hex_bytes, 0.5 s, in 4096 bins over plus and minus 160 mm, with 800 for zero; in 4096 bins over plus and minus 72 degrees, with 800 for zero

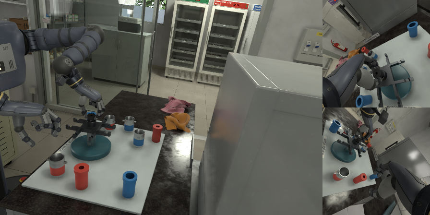R -297 371 535, 34 94 -2, 70 -24 67, 47, tips 15 16 124, 23 77 125, 6 77 125, -10 40 66, -21 40 59. L -234 423 795, 0 100 0, -99 0 -12, 24, tips 14 -28 124, 24 -66 125, 5 -66 124, -10 -43 56, -22 -42 51. Camera 599, 5 40 92, 99 -13 0

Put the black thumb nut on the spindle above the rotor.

7FF7FF8008008008008398008008008008008008008008008008008008008008007F980180380A7FFDE8E76800800800800800800800800800800800800800800800
